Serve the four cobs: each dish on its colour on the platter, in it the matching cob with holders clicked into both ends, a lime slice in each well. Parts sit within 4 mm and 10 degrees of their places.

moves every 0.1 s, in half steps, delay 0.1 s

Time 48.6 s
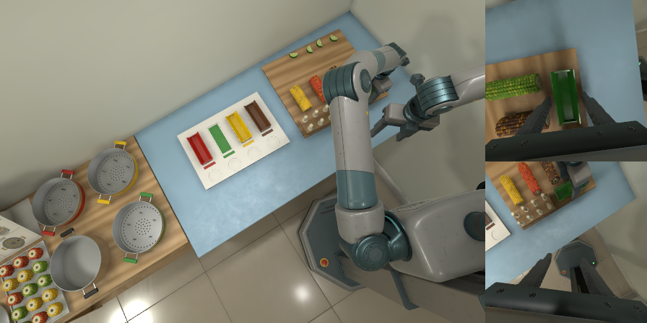C575 R601713326500600500598500481072e675603330 L608766391500600500542500409076e554656340

L499500498
hold
L499498498500500500470
hold
hold
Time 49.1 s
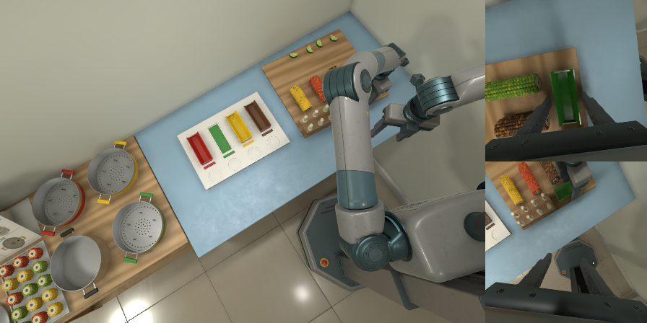C575 R601713326500600500598500481072e674603330 L608766391500600500542500409062e555656340

hold
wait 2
L500480497
L500458497
L497420497
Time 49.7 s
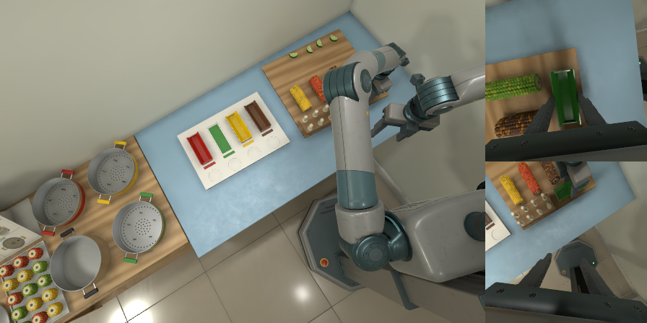C575 R601713326500600500598500481072e674603330 L608765391500600500542500409057e555656340

L490392495500496500500
L463386488502488499500
L429398477500480500500e441434454
L387422466500468500500e416436443
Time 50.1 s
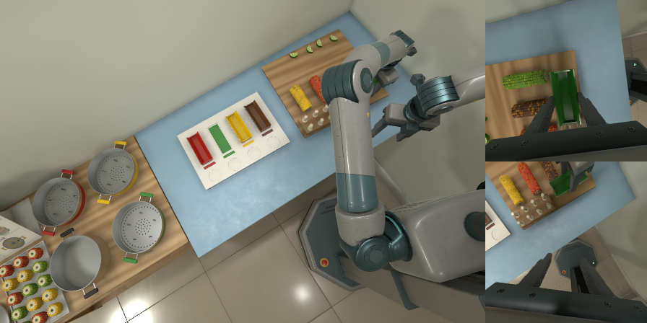C575 R601713326500600500598500481072e674603330 L605749390500600501546500411057e551648336

L362440458500460500500e391454439
L344454453500454500500e368474435
L339466450498454501500e354500434
L336474449498452501500e352516431
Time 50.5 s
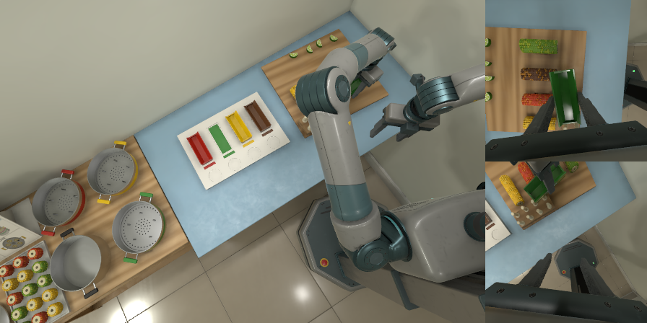C575 R601713326500600500598500481072e675604330 L582739384500600501564501423057e534638325

L336484449498452501500e355528428
L336488449498452501500e363532423
L336494449498454501500e369540418
L336496449498454501500e374554414
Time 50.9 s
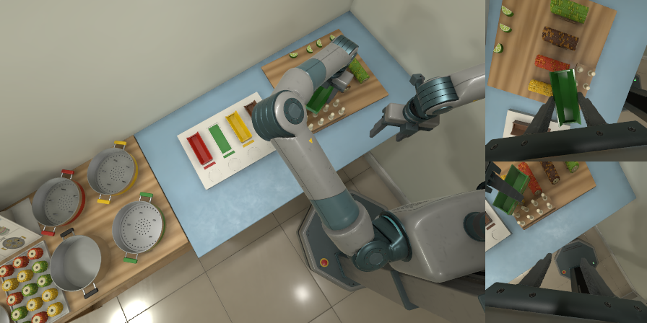C575 R600713326500600500598500481072e675603330 L555737376500600501583500444057e509641313

L336498449498454501500e384556410
L335498451500452500500e397556410
L336498449500452500500e407554406
L336498449498452501500e420550408
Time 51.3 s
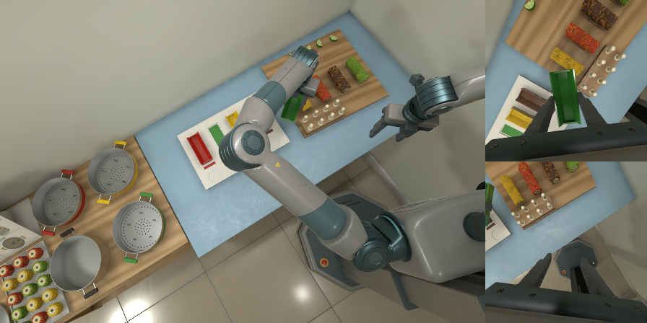C575 R600713326500600500598500481072e675603330 L527737368500600501595500468057e489649297

L336498449498452501500
L337498451498454501500e438556416
L337498451500454503500e446554420
L337500451500452503500e457546426
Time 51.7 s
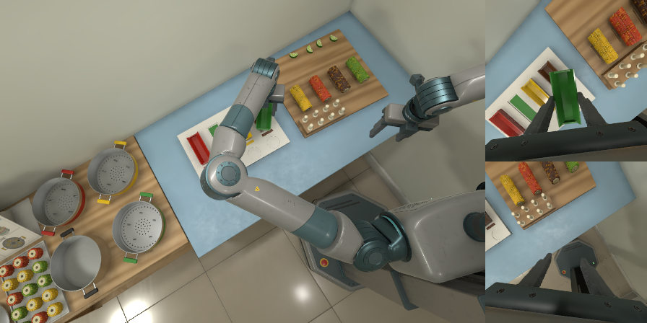C575 R600713326500600500598500481072e675603330 L499737360501600500600499495057e476657281

L337504451500452503500
L344524453500450503500e467554444
L353548456500448503500e472558456
L374580462498450501500e478558469
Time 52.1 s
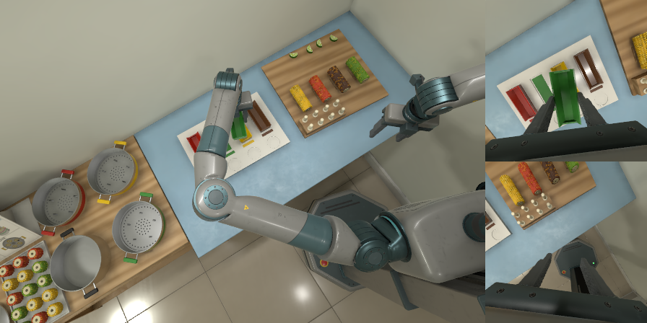C575 R600713326500600500598500481072e675604330 L473739353500600500597500523057e469665269

L399596469500454500500
L431588478501464502500
L457566487500476503500
L481536493500486503500
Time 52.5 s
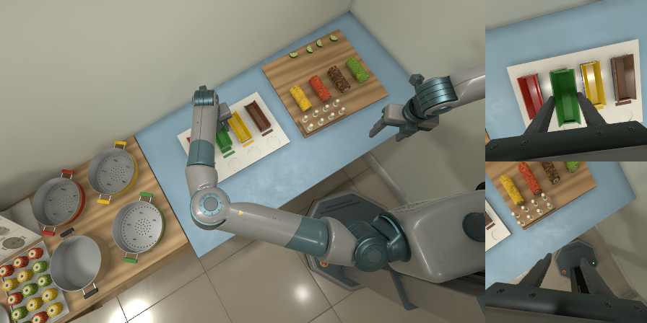C575 R600713326500600500598500481072e675603330 L456754348501600500589500546057e465674264

hold
L500502500501498502500
hold
hold
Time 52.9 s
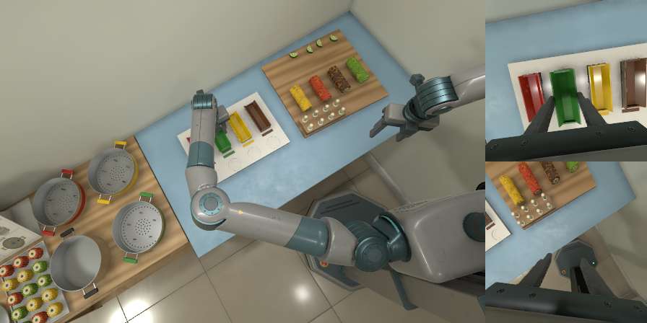C575 R600713326500600500598500481072e675603330 L454758347500600500587500550057e465676264

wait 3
L506494500
hold
hold
L504496499
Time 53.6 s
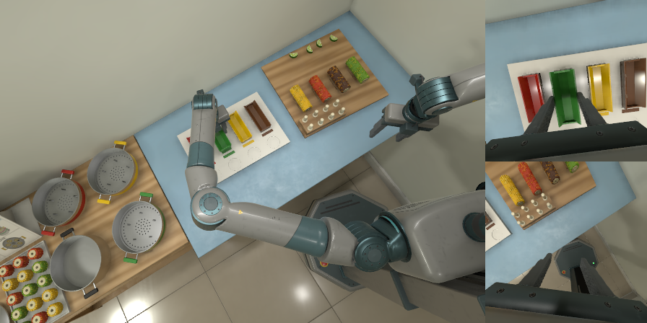C575 R600713326500600500598500481072e675603330 L454758348500600500587500550057e465676264

hold
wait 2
L503504497
L503516497
L503530497
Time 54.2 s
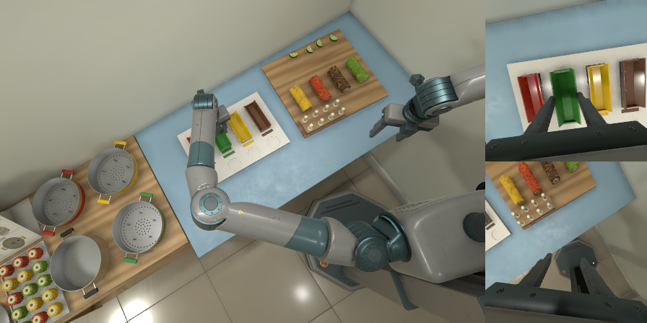C575 R600713326500600500598500481072e675603330 L454758348500600500587500550057e465676264

L503540497
L504538499
L504528499
L504514499
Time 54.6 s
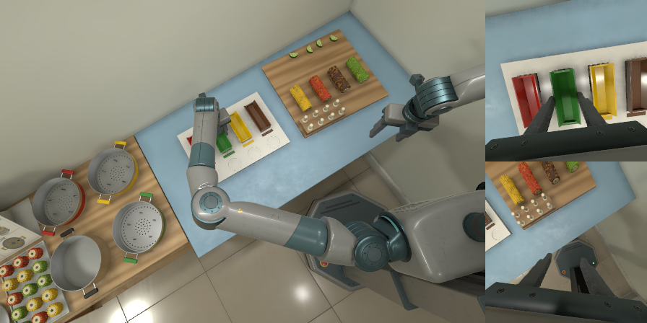C575 R600713326500600500598500481072e675603330 L455764348500600500587500550057e465679265

L502504499502500499515
L502500499
hold
hold
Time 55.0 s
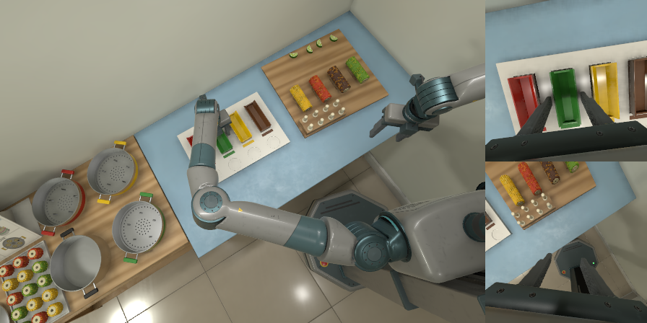C575 R600713326500600500598500481072e675603330 L455766348500600500587500550072e465680265

hold
hold
R511506501 L503480497
R525514505 L504458499
R547530512 L510424502e506468500
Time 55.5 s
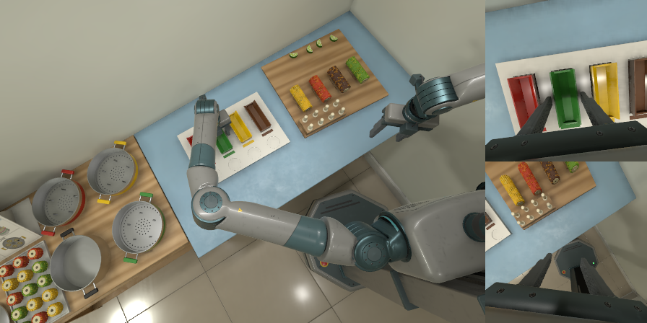C575 R601713326500600500598500481072e675603330 L455766348500600500587500550072e465680265

R567544516 L519398507
R581554520 L549396523
R584556520 L583410537498502501497
R570546516 L616432553
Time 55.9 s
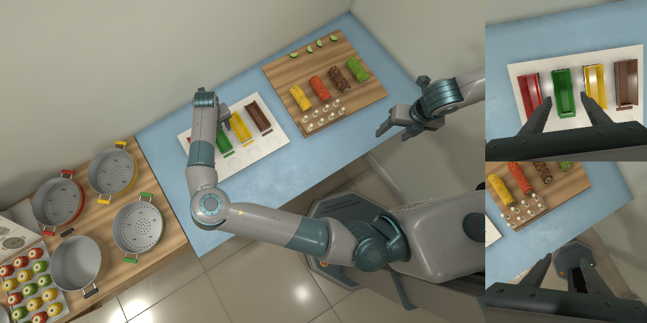C575 R610720329500600500598500481072e681605332 L457752349500600501587499550072e465674264

R550532512 L636448564e532458573
R528516505 L647462571e538458583
L652472574e545460591
R506502498 L654480573502502499500e550468597
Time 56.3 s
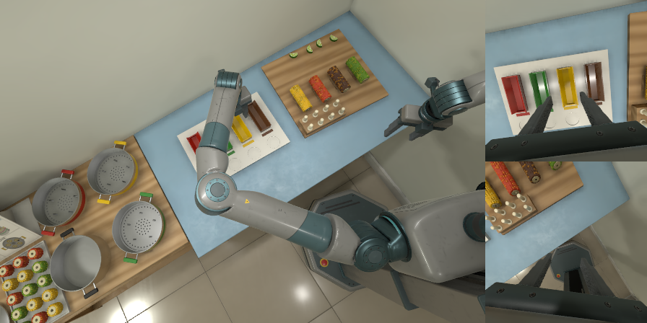C575 R619726331500600500598500481072e686606335 L478743359499600500587500549069e470667274

L655486571e557472602
L657490573
L657494573500502500500
L657496573
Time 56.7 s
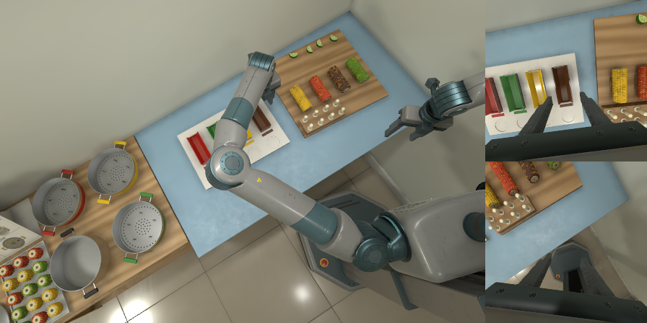C575 R619727331500600500598500481072e686606335 L503740371500600500587500549069e479661290

L655498574
L657498576502502499500e594490607
L655498574e602492605
L657498573502502499500e610496601
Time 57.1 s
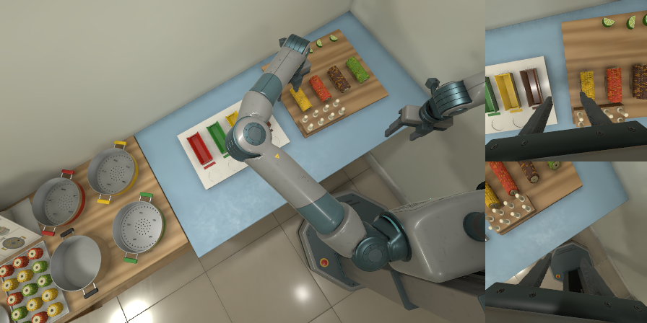C575 R619727331500600500598500481072e686606335 L528740384499600500588501548069e493659308

L657498573e617502597
L657498573502502499500
R502498499 L655498574
L655502574
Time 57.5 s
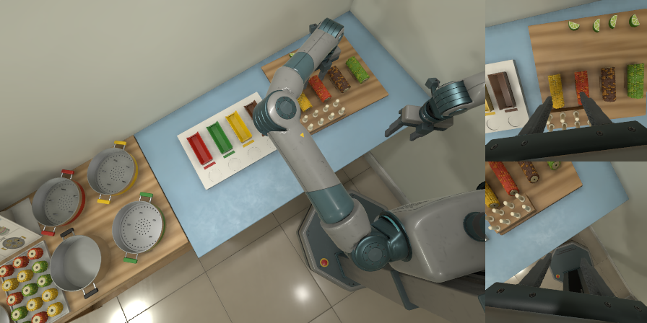C575 R619727331500600500598500481072e686606335 L554740397500600500588501547069e512658324

L655506574
L654514573503502500500
L653522571
L644532568
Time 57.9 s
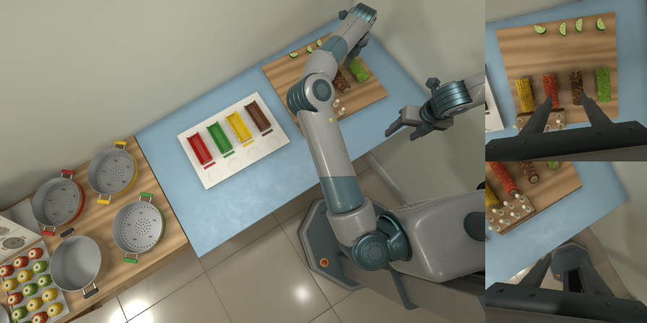C575 R619727331500600500598500481072e686606335 L580741409500600499588500547069e535663338

L632538563
L603534548502502499500
L572524533
L537512518
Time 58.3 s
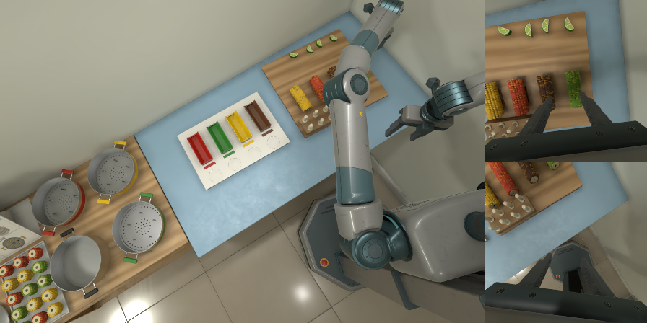C575 R620727332500600500598500481072e686606334 L603747420500600499589500546069e562673345

L514504507503500500500
hold
hold
hold
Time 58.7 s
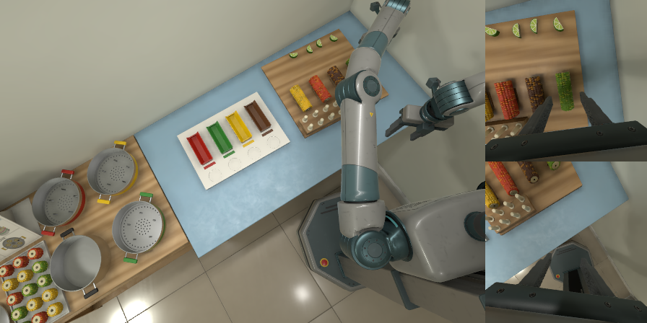C575 R620727331500600500598500481072e686606335 L608749422500600500589500545069e569676346

L500498497
L497508497
L495524497
L493546498
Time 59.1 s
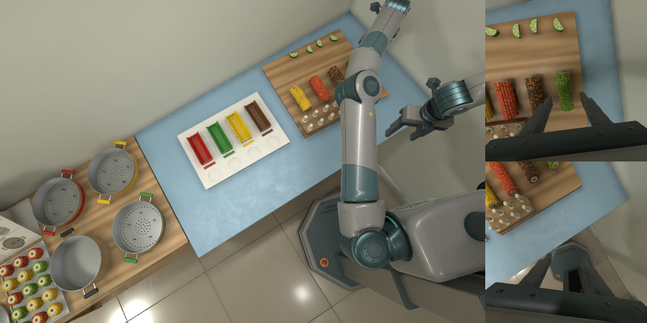C575 R620727331500600500598500481072e686606335 L608750423500600500589500546069e569676346

L493564498
L495570497
L497562497
L499546496
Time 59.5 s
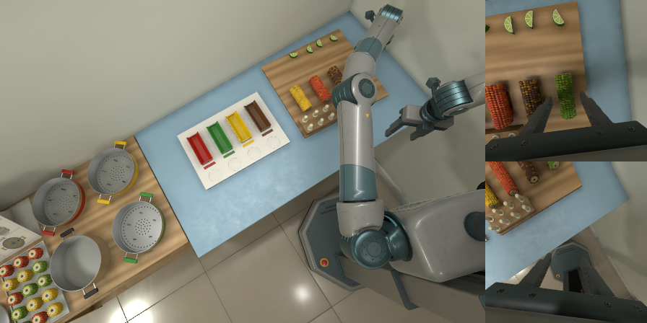C575 R620727332500600500598500481072e686606335 L607760423500600500589500546069e568681347

hold
hold
hold
hold
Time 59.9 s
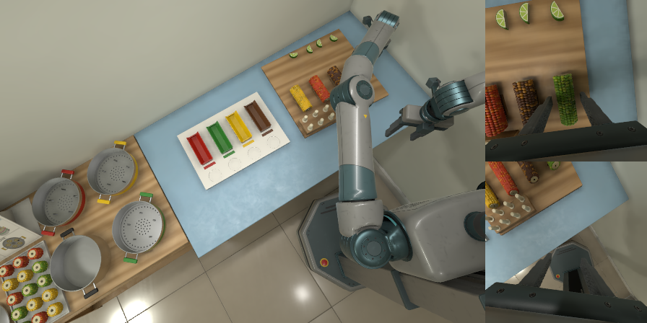C575 R620727331500600500598500481072e686606335 L607764423500600500589500546069e567684347

L499498498500500500464
hold
hold
hold
hold
